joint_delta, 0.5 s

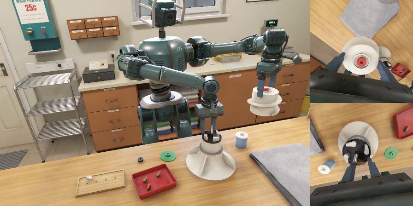R joints 98 4 -109 71 -76 77 71, 505 15 1009, -1 -2 -100, -13 -99 2, 36. L joints 100 35 -83 68 93 -105 -124, 562 245 1170, 0 1 -100, 37 -93 -1, 93. Torso joints 474. Base. Camera 1155 -410 1508, -87 26 -43, 32 95 -7

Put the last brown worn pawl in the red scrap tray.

R498498499497499499500491 L501500500500500499500492 B500500500
